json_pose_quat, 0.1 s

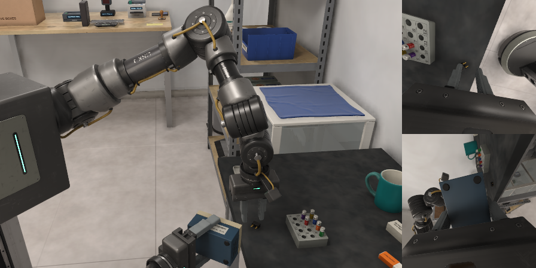R 506 270 112, 10 100 -1, 0 -1 -100, 70. L 504 438 54, -1 8 -100, -69 -73 -5, 32. Camera 858 -209 665, -56 69 -46, 78 63 0
{"right": {"position": [0.506, 0.270, 0.112], "rotation": [0.704, -0.709, 0.035, -0.034], "gripper": 0.070}, "left": {"position": [0.504, 0.438, 0.054], "rotation": [0.033, -0.929, 0.368, 0.019], "gripper": 0.032}}

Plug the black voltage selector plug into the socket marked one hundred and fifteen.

{"right": {"position": [0.505, 0.270, 0.114], "rotation": [0.705, -0.707, 0.034, -0.035], "gripper": 0.060}, "left": {"position": [0.504, 0.435, 0.053], "rotation": [0.040, -0.874, 0.483, 0.032]}}
